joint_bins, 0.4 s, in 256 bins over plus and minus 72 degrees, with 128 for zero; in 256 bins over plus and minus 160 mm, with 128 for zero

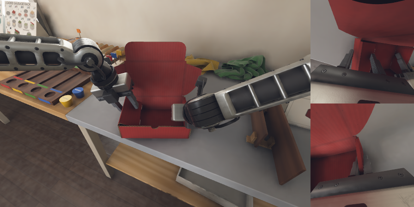R joints 108 27 -124 121 -138 67 -69, 479 -89 28, 69 2 -72, 3 -100 0, 9. L joints 107 41 -111 105 -82 57 -120, 477 111 58, 20 -29 -94, -4 -96 29, 50. Torso joints 298. Base. Head 2 41. Camera 124 3 379, 76 3 -65, 4 -100 0

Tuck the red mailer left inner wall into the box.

128 128 128 128 128 128 128 0 134 114 117 139 95 135 165 92 128 128 128 128 128 128
